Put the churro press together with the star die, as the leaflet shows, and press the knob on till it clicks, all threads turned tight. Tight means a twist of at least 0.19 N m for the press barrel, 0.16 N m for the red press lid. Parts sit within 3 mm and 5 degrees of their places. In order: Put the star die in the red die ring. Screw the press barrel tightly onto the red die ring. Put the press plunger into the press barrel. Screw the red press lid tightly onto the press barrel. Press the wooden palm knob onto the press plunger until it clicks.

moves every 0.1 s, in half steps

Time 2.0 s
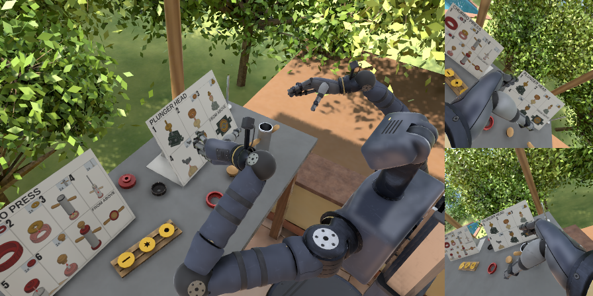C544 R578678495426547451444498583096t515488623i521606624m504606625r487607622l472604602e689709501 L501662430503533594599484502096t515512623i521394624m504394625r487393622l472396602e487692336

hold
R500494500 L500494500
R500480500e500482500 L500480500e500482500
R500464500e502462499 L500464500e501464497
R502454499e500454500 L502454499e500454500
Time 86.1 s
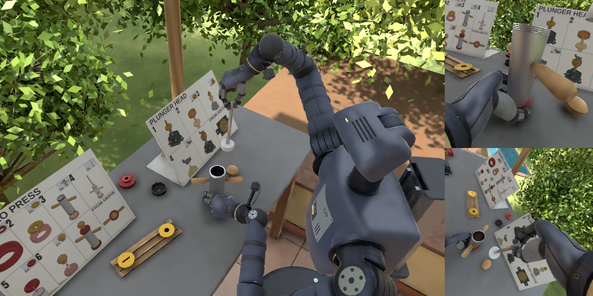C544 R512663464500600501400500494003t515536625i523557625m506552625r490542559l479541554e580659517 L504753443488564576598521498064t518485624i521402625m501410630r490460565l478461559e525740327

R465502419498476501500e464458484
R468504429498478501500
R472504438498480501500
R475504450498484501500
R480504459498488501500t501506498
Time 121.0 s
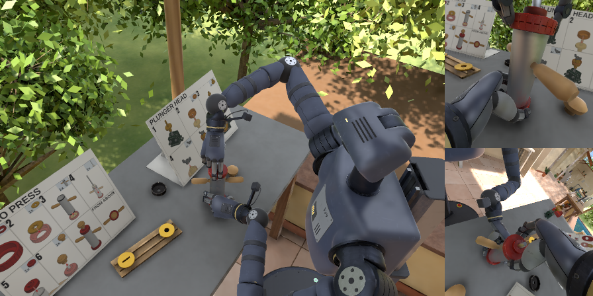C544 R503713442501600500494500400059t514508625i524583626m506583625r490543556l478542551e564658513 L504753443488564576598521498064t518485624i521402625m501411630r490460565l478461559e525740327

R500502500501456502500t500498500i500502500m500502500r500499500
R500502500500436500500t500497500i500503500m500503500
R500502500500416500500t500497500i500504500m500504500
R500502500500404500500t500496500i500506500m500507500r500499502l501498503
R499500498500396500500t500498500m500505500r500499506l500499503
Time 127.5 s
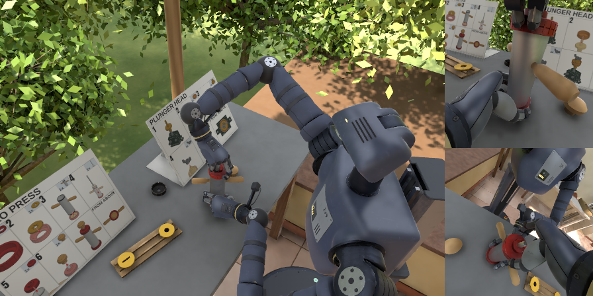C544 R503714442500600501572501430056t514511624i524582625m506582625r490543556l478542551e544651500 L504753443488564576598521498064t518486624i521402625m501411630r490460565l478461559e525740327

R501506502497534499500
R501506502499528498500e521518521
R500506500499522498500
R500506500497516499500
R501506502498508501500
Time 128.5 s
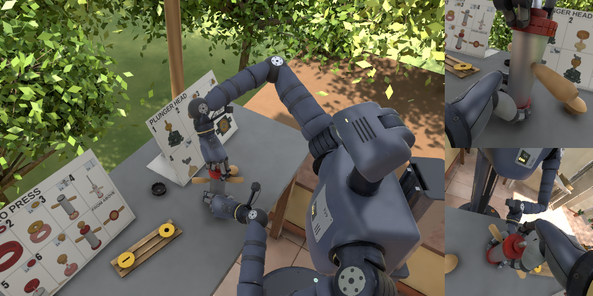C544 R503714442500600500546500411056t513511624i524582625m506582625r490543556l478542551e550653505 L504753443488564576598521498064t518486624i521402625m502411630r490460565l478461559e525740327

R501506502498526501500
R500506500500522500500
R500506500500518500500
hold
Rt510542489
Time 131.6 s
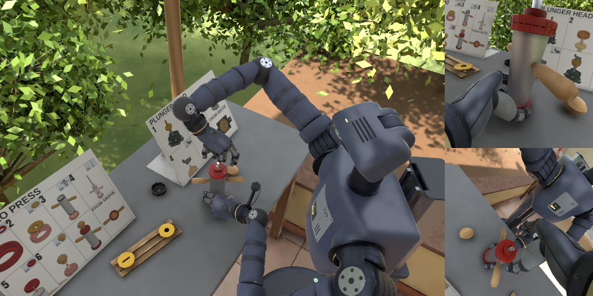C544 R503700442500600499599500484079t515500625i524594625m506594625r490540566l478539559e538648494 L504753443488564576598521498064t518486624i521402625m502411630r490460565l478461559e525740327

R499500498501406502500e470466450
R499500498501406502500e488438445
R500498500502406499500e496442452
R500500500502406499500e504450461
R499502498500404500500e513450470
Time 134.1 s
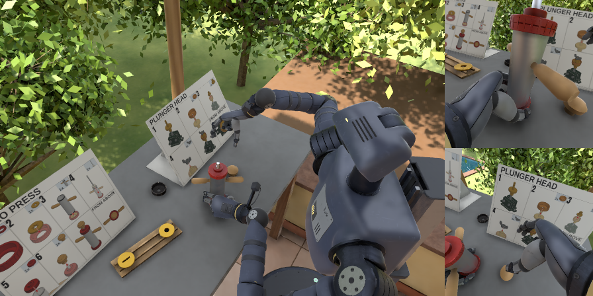C544 R510716481479590462415503553079t515500625i524594625m506594625r490540566l478539559e609700515 L504753443488564576598521498064t518486624i521402625m501411630r490460565l478461559e525740327

R552584499480476513500e599606423
R547578490482476512500e587576425
R535568492483478511500e569534444
R522554499486482508500e550498470
R510538506489488506500e528488489
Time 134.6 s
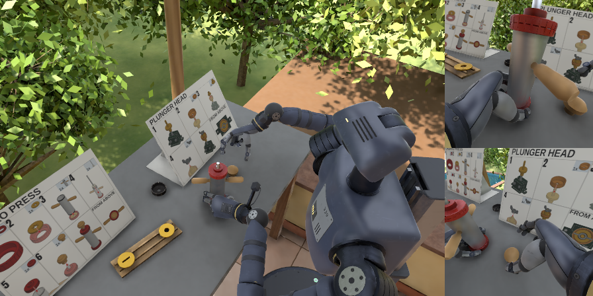C544 R520734479479580444406501535079t515500625i524594625m506594625r490540566l478539559e630716499 L504753443488564576598521498064t518486624i521402625m501411630r490460565l478461559e525740327

R504524507495494503500e513488499
R500512504498498501500e507484505
Re503486505
R500500500
hold
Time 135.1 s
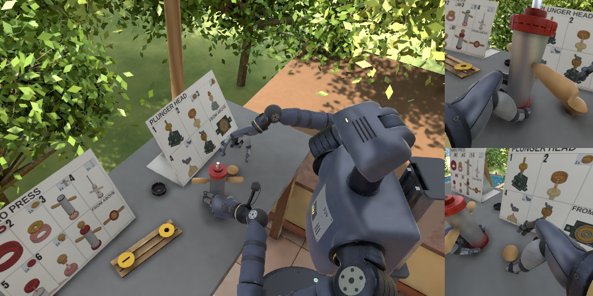C544 R520737480479579442406500534079t515500625i524594625m506594625r490540566l478539559e632713499 L504753443488564576598521498064t518486624i521402625m501411630r490460565l478461559e525740327

hold
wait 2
R496516493t500507500i499491500m500491500e501486506
R495532487t500511500i499489500m500488500e502472512
R494542485498498501500t500507500i499500500m500499500e500468516
R493542483t500504500i500498500m500498500e496468518
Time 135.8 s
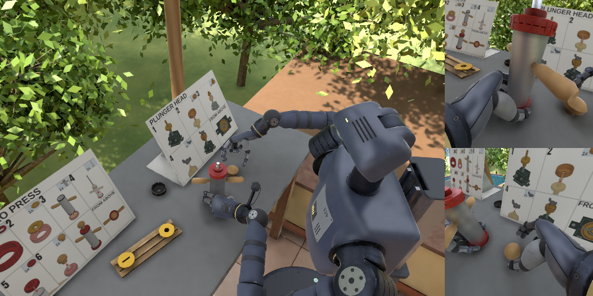C544 R519742478480579442406500533062t515508625i523586626m506585625r490540566l478539559e632708501 L504753443488564576598521498064t518486624i521402625m501411630r490460565l478461559e525740327

R494538485500500500500t500501500i500497500m500497500e492468518
R495532487t500503500i500496500e492470518
R498520492t500503500m500498500e492482511
Rt500510499i500496499m500496499r500500498l501500498
Rt500501500i500499500m500499500r500500501l501500500
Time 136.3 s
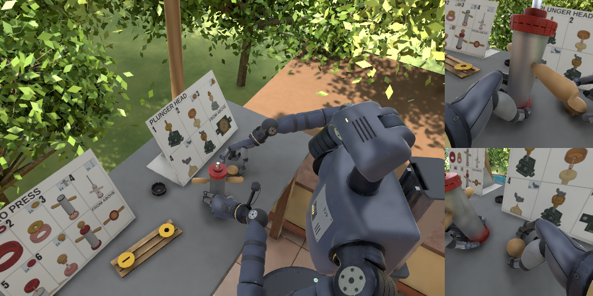C544 R519749475480579442406500533054t515513625i523582625m506582625r490540565l479539559e630702505 L504753443488564576598521498064t518486624i521402625m501411630r490460565l478461559e525740327

Rt500498500r500500501
Rl500500501
Rt500504500i500496500m500496500
Rm500495500
Ri500495500m500495500
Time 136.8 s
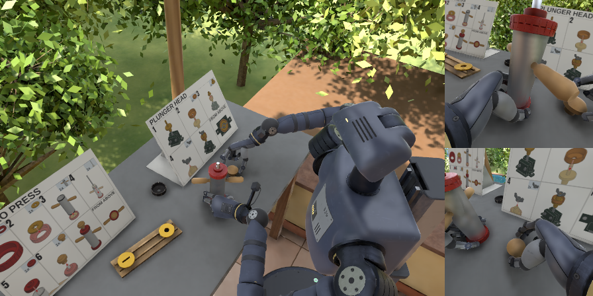C544 R519749475480579442406500533048t515516625i523579625m506578625r490540566l479539559e631702505 L504753443488564576598521498064t518486624i521402625m501411630r490460565l478461559e525740327

Rt500504500i500495500m500495500
Rt500504500i500495500m500495500
Rt500499500i500495500m500501500
Rt500501500i500499500m500499500
Rt500509499i500498500m500496499r500500499l500500499
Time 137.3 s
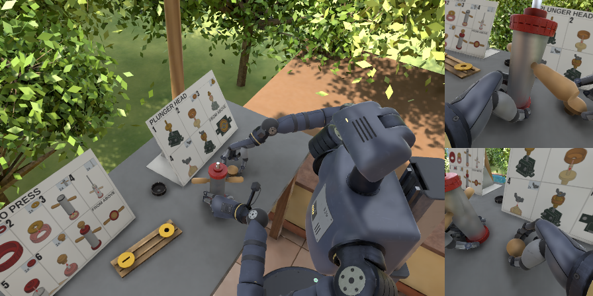C544 R519749475480579442406500533044t515516625i523574626m506576625r490540566l479539559e631702505 L504753443488564576598521498064t518486624i521402625m501411630r490460565l478461559e525740327

Rt501516497i500495499m500493498r500500497l500500497
Rt501519496i499492498m500492497
Rm500491497r500500497l501501497
Ri499491498m500489497r500500497
Rr500500497l501501498
Rm500490498r500500497l500500498
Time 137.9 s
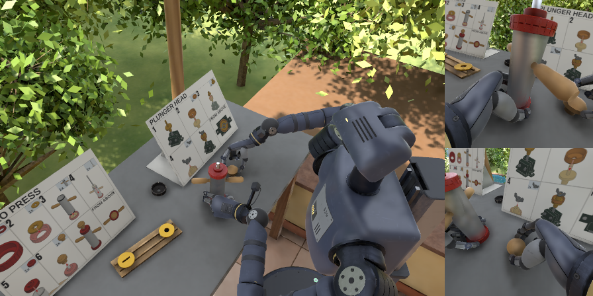C544 R519749475480579442406500533040t516519624i524574625m506575625r490540561l479540555e631702505 L504753443488564576598521498064t518486624i521402625m501411630r490460565l478461559e525740327

hold
R500498500t500518497r500501497l500500498
R499482498e501484506
R498462496e497470511
R491440489500496500500i499492499r499501499l500501499e491476512
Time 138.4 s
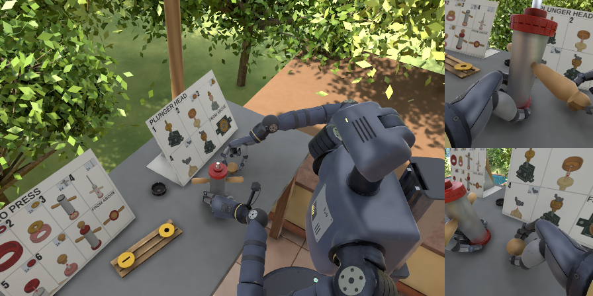C544 R518743475480579442406500533040t515519625i524573625m506575625r490541557l479540552e631699506 L504753443488564576598521498064t518486624i521402625m501411630r490460565l478461559e525740327

R484424479498492501500e483488514
R477414471499488503500e469490519
R472408465499486503500m500489497r500501499l500501499e457488526
R470406462496486502500e447484529
R470408462496484502500e441478530
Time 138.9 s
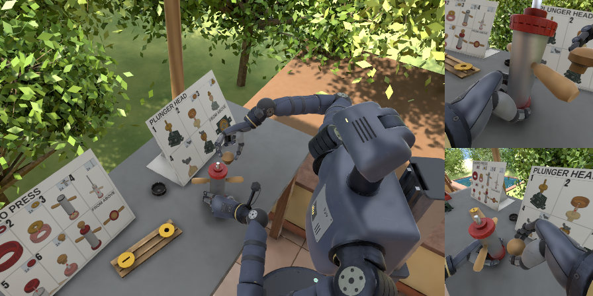C544 R512719466485578439402498521040t515519625i524573625m506575625r490542556l478542551e621695512 L504753443488564576598521498064t518486624i521402625m501411630r490460565l478461559e525740327

R471408464499484503500e436472529
R471408464499486503500e435468527
R472414465497486504500e436468521
R475424468496486502500
R482448476498490501500
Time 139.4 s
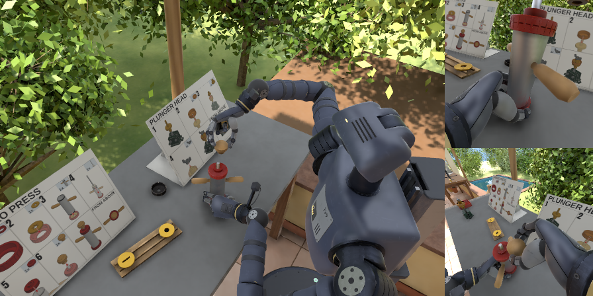C544 R505696457492577436400497508040t515519625i524573625m506575625r490542556l478542551e604686518 L504753443488564576598521498064t518486624i521402625m501411630r490460565l478461559e525740327

R487472484498494501500
R493488492t502518496r500501500
R496494497
hold
hold
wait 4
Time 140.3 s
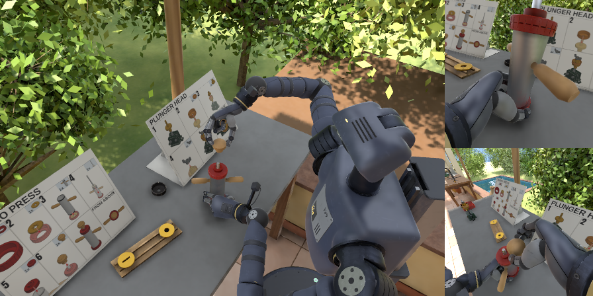C544 R504693455493576436400496506040t516519625i524573625m506575625r490543556l478542551e600684519 L504753443488564576598521498064t518486624i521402625m501411630r490460565l478461559e525740327

hold
R498504488
R496506472
R496508463
R497508461501500502500
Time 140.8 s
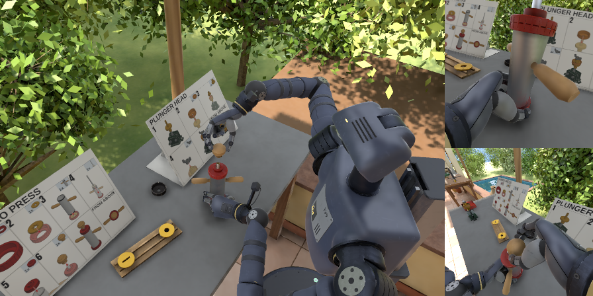C544 R503695449493576436400496506040t516519625i524573625m506575625r490543556l478542551e598682519 L504753443488564576598521498064t518486624i521402625m501411630r490460565l478461559e525740327

R496508463
R496508468
R498510480502500499500
R500510491
R499508498
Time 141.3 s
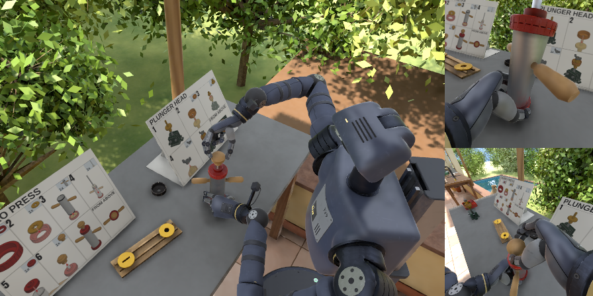C544 R503697443493577437400496506040t516519625i524573625m506575625r490543556l478542551e594680520 L504753443488564576598521498064t518486624i521402625m501411630r490460565l478461559e525740327

R500508500
hold
Rt500518496
hold
hold
R500508500t501528492i498487497m500485495l500499501
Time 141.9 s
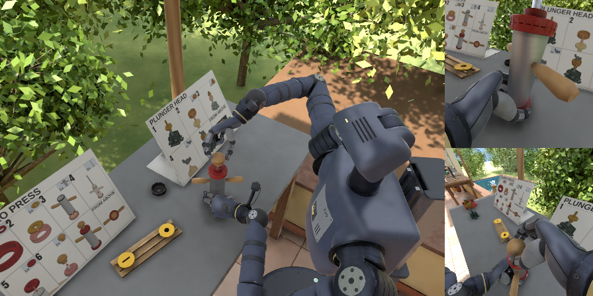C544 R503698443493577437400496506039t516519625i524573625m506575625r490543556l478542551e594680520 L504753443488564576598521498064t518486624i521402625m501411630r490460565l478461559e525740327

R500514500t503538486i498481495m499480492
R498514501t503539486m499479492
R498512501t503539486i497480495m500478492l501500500
R500512500
R499516498
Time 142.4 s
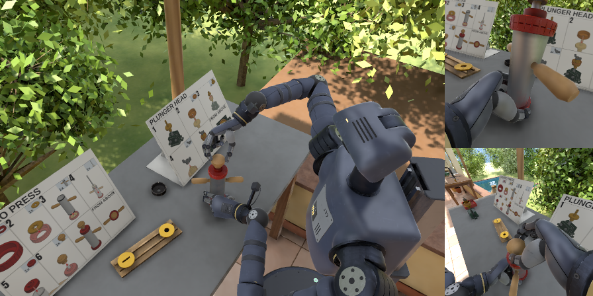C544 R503700443492577436400495507038t517520624i524573625m507575625r490543556l478541551e595680520 L504753443488564576598521498064t518486624i521402625m501411630r490460565l478461559e525740327

R499520498
R500524500
R500526500
R499530498
hold
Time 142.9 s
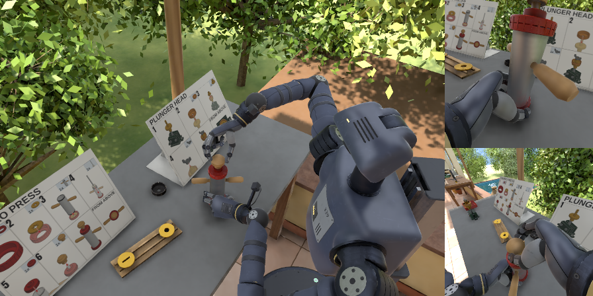C544 R503701444491576436400493506038t519520624i525573625m507574625r490543556l478541551e596681520 L504753443488564576598521498064t518485624i521402625m501411630r490460566l478461559e525740327

hold
R499520498t500536487i497481495m498481494l500500499
R499510498t499532490i498484496m498483495
R499500498t499528492i498485497m499485496
R499490498t499525493i498487497m500486496
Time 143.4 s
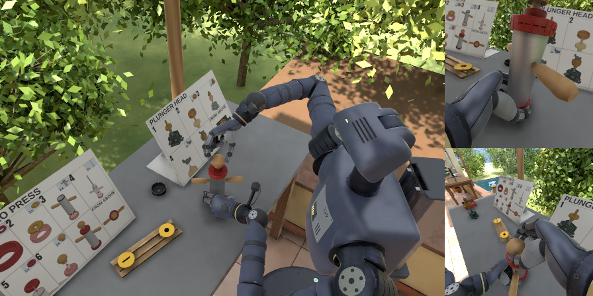C544 R503700444492577436400495506038t517520624i525573625m506575626r490543556l478541551e595681520 L504753443488564576598521498064t519486624i521402625m501411630r490460565l478461559e525740327

R499482498t500523494i498488498m500487496
R499476498t502522495i498489498
R500476500t502521495i498490498m500487496
R498478501t503521495
R498486501t503520495i498491498m500488496
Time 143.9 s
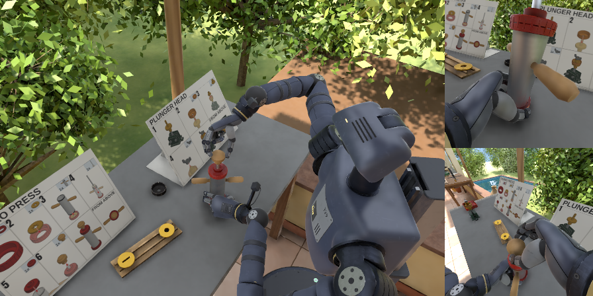C544 R503695443492577437400495506039t516519625i524573625m506575626r490543556l478541551e594679520 L504753443488564576598521498064t519486625i521402625m501411630r490460565l478461559e525740327

Rm500488497
Rt503520496m500489497
hold
R500502500t503519496
R500510500
R502520499
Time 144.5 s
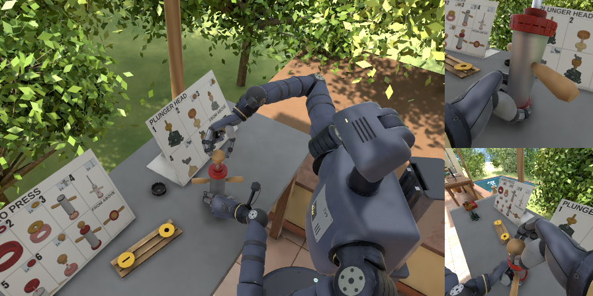C544 R503696444492577437400495506039t517519625i524573625m506574626r490543556l478541551e594679520 L504753443488564576598521498064t519486625i521402625m501411630r490460565l478461559e525740327

R500522500
R500520500
R500518500t504520496i499492499
R500514500
hold
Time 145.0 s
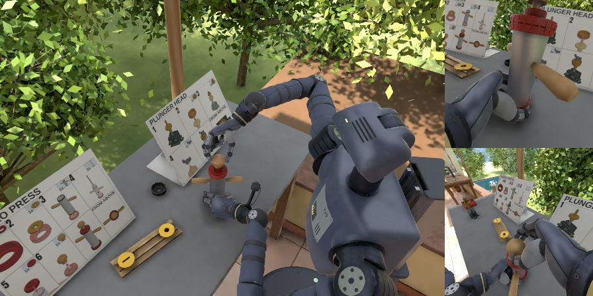C544 R503700444492577436400495506039t518519625i524573625m506574626r490543556l478541551e595680520 L504753443488564576598521498064t519486625i521402625m501411630r490460565l478461559e525740327

hold
Rt502515497i499493499m500492498 Lt499490499m500511499r500500501
Rt501505499i500498499m500497499 Lt500496500m500504500
Rt500499500i500501500m500501500 L499502498t500501500i500499500m500501500r500500501
Rt500498500i500502500m500502500 Lt500502500i500497500m500501500r500500501
Rt500497500i500503500m500503500 Lt500503500i500496500m500501500r500499500
Rt500496500i500504500m500504500 Lt499504500i500496500r500499500
Rt499489500i499512500m500511500r500498503l501498502 Lt498516500i501498500m502492498r500500501
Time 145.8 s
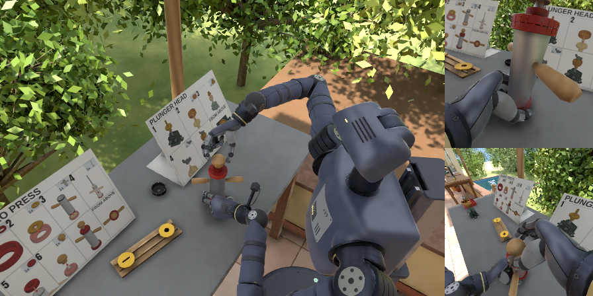C544 R503701444493577437400496506050t518514625i525578625m506579626r490543556l478541551e595680520 L504753443488564576598520498072t519490625i522396625m502410630r490459565l478461559e525740327

Rt498488500i499514500m500512500r500499503l501498505 Lt496521499i502499500m503486496
Ri499510500r500498506l500499504 Lt494521497m504487496
Rr500499504l500499506 Lt492515496m503492497
Rt499499500 Lt491511497
Rr500500502 Lt490507497i501500500
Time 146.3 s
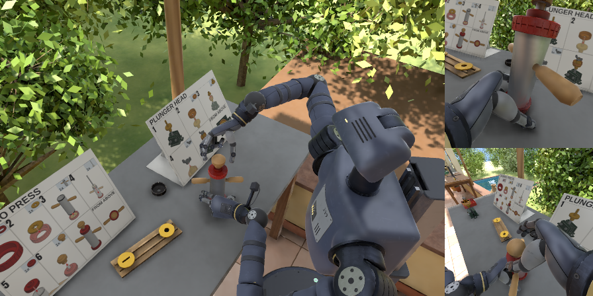C544 R503701444493577437400496506072t516503625i523590626m506590626r490541563l478539558e595680520 L504753443488563577598520499096t519512623i523396625m506394625r490460566l478461559e525740327

Rr500500502 Lt489504498m500501500
Rr500500502l500500501 Lt489500499m500503500
Rr500500502 Lt489498500m500505500
Lt489497500i501499500m500505500
Lt489495500
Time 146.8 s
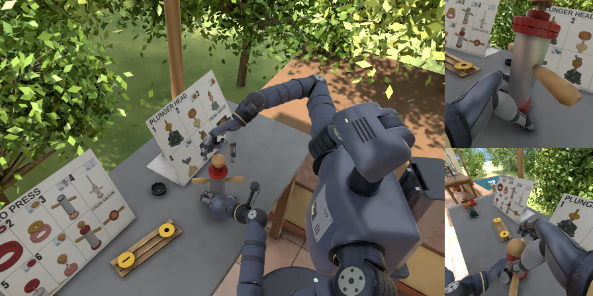C544 R503701443493577437400496506072t515503625i523590626m506590626r490541565l478539559e595680520 L504753443489563577598519499096t517513623i524396625m506400625r490460566l478461559e525740327

Lt489494500i500499500
Lt489493500
Lt489492499
Lt489491500
Lt489490500
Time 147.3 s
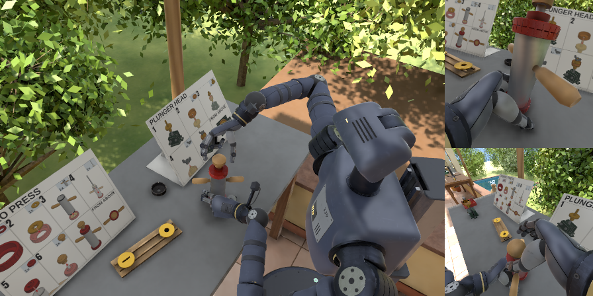C544 R503701443493577437400496506072t515503625i523590626m506590626r490541566l478539560e595680520 L504753443489563577598518498096t516510623i524396625m506401625r490460566l478461559e525740327

Rr500499501 Lt492491501
R498500501 Lt489490501
R499496503 L497506495t493491501
R499486507 L498504480t491490501
R501474515 L499502462t496493501
R504462528 L500498443t494496500i500501500e497494445
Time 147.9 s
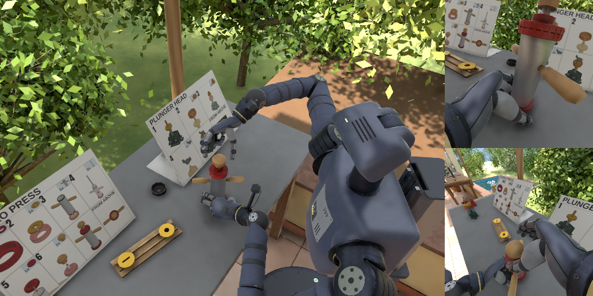C544 R503698445493577436400496506072t515503625i523590626m506590626r490540566l478539560e596680520 L504752439489563577598519499087t516500625i524396625m506401625r490460566l478461559e526741323

R504454541 L502494428t497500499i500502500e496490431
R507466562 L504488420t496502499i500503500e502488421
R509484579e531530494 L505484417t499504499i500500499e508486418
R511492578 L506474419t502505500e506478419
R508494569 L507466425i501496498e504474425
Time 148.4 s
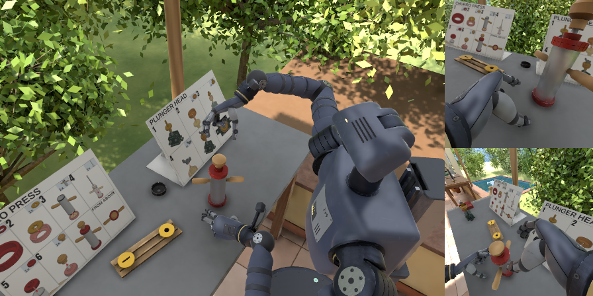C544 R505690463492577436400496506072t515503625i523590626m506590626r490540566l478539560e602686518 L506749418488564576598520499085t513503624i523405627m506401625r490460566l478461559e526737302

R505498550 L504468441t502503500e503476443
R504498532 L501478461e502482462
R502498517 L500488479i500496498
Li500496498
Li500496498
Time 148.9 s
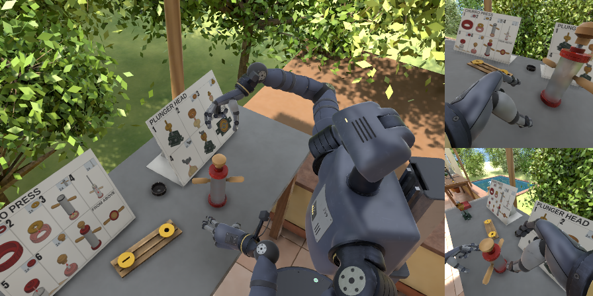C544 R506690471493577436400496506072t515503625i523590626m506590626r490540566l478539560e605688518 L507743408488564576598520498088t514505624i523405627m506401625r490460566l478461559e527733292

Li500496498
Li500496498
R500500500 Li500496498
Li501496498
Li501496498
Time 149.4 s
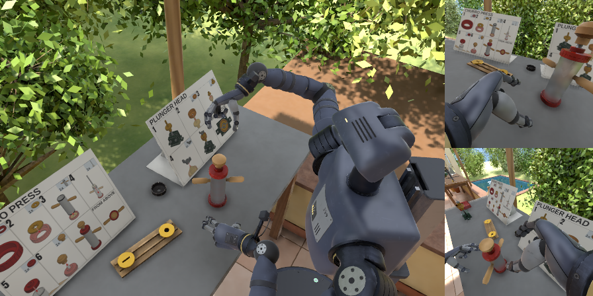C544 R506690471493577437400496506072t515503625i523590626m506590626r490540566l478539560e605688518 L506744408488564576598520498088t514506624i523405627m506401625r490460566l478461559e527733292

Li501496498
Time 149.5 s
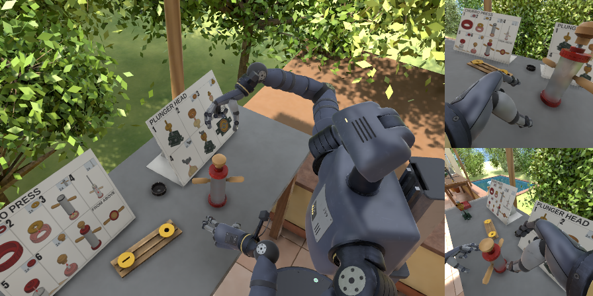C544 R506690471493577437400496506072t515503625i523590626m506590626r490540566l478539560e605688518 L506744408488564576598520498088t514506624i523405627m506401625r490460566l478461559e527733292

Li500495498
Li500495498
hold
hold
hold
L500500500
done
